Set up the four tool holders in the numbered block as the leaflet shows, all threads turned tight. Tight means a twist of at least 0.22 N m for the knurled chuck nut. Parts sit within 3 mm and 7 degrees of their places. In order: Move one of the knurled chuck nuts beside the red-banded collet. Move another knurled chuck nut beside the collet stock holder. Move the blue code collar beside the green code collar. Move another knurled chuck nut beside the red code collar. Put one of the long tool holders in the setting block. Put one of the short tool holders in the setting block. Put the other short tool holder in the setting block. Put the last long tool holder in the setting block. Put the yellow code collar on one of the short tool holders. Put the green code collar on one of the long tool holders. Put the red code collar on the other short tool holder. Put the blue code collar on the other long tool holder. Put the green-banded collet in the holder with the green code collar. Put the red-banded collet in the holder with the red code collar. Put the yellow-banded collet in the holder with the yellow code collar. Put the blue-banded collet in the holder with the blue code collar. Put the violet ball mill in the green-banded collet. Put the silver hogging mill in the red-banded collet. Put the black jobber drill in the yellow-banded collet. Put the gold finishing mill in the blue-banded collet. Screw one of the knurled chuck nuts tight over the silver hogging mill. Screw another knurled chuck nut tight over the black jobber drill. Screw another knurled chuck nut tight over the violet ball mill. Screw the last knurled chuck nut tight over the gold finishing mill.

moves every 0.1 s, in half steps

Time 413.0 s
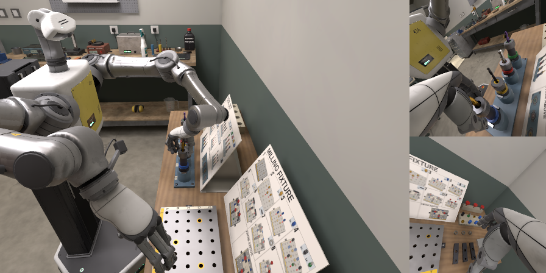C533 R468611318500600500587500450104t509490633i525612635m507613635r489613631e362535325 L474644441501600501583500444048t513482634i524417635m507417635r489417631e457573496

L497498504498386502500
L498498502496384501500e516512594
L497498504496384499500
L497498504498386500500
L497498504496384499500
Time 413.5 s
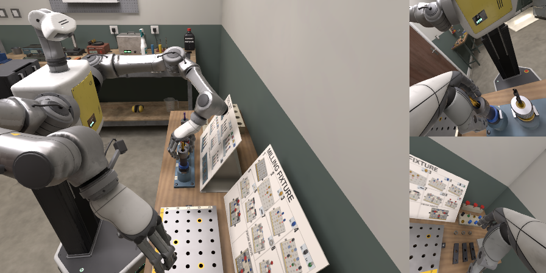C533 R468611318500600500587500450104t509490633i525612635m507613635r489613631e362536325 L474645441500600502586498552048t513482634i524417635m507417635r489417631e461575521

L498498502496384499500
L498496502496384499500
L498496502496384499500
L496496501494386497500
L495494503494418497500
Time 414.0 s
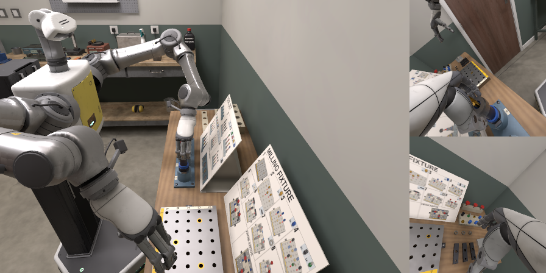C533 R468611318500600500587500450104t509490633i525612635m507613635r489613631e362536325 L474645441499600502508498600048t513482634i524417635m507417635r489417631e456560540

L496494501496464499500
L498496502498492500500
hold
L499498504
Lt500497500m500501500
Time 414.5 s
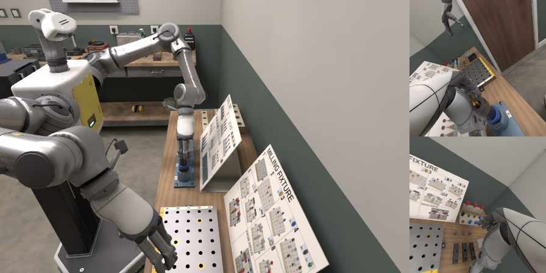C533 R468611318500600500587500450104t509490633i525612635m507613635r489613631e362536325 L474644441499600500492500600048t513482634i524417635m507417635r489417631e454554540

Lt501494500i500504500m500504500r500504500
L496498501500502500500t501494500i500508500m500508500r500507500
L498498502500504500500t501495500i500510500r500510500
L498498502500506500500t500501500i500505500m500505500r500504500
L498500502500536500500t500498500i500501500m500501500r500504500
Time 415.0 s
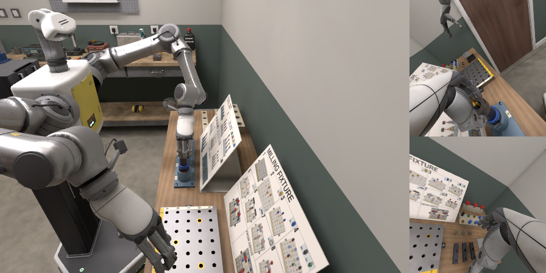C533 R468611318500600500587500450104t509490633i525612635m507613635r489613631e362536325 L474644441500600500497500600037t514478634i525424636m507424636r489425631e454555540

L498500502500578500500t501489498i500505499m500503499r500503500
L499500504500608500500t502479495i499509497m500504498
L500500502500616500500t502476494i499512497m500506498
L498498500500616500500t502479494m500508497
L496498497500616500500t502479494i499515496m500510497r500502500
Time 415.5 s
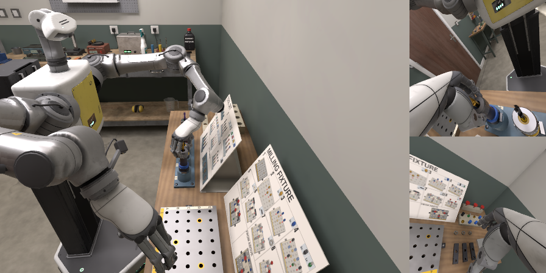C533 R468611318500600500587500450104t509490633i525612635m507613635r489613631e362536325 L474645441500600500580500560034t515474634i525424635m507423635r489429631e460575531

L496498499502616500500t501479494
L496498499502616500500t502478495i498514497m500509498
L496498499502616498500t502478494i498513497
L496496499502616498500t502478494
L496498499502616498500t502478494
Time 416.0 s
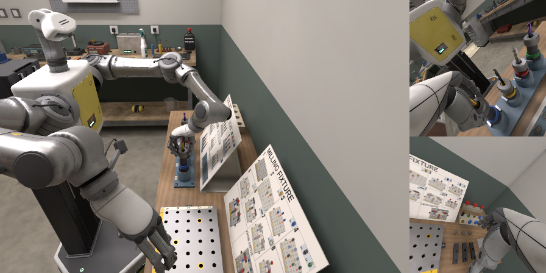C533 R468611318500600500587500450104t509490633i525612635m507613635r489613631e362536325 L474645441499600499592500461034t514475634i525425635m507424636r489430631e459577503

L496498499502616498500t502477494e476462417
L496496499503618496500t502478494
L496496501503616496500t502478494e473432446
L498498502502616498500t502478494
L498498502502616498500t502478494
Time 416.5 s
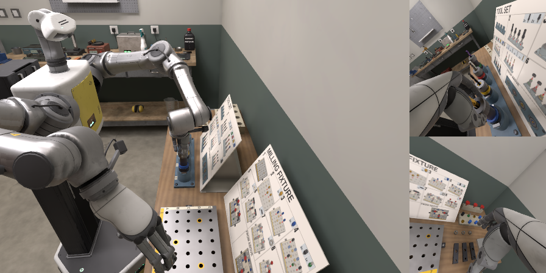C533 R468611318500600500587500450104t509490633i525612635m507613635r489613631e362536325 L474645441500600500512500401034t514474634i525425635m507424636r489430631e453563489

L498496502500618498500t502478494e482432501
L498496502500618498500t502478494e490444521
L498496502500618500500t502478494
L498496502500616500500t502478494
L498496502498616500500t502478494
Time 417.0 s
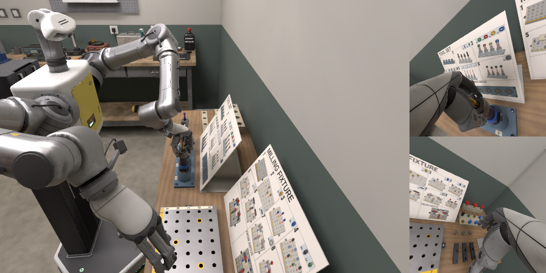C533 R468611318500600500587500450104t509490633i525612635m507613635r489613631e362536325 L474645441499600500420500440034t514474634i525425635m507424636r489430631e451549496

L498496502498616500500t502478494
L498496502498616500500t502478494
L498496502498616500500t502478494
L498498502498616500500t502478494e502496602
L497498504498616500500t502478494
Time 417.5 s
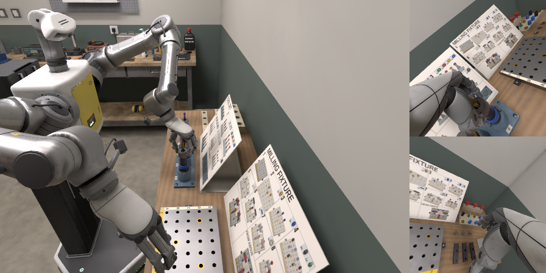C533 R468611318500600500587500450104t509490633i525612635m507613635r489613631e362536325 L474645441500600501408499540034t514475634i525425635m507424636r489430631e452544520

L497498504498600500500t502478494
L497498504498580502500t502478494
L498498502498566502500t502478494
L498498502498558502500t502478494
L500496502498536500500t502478494
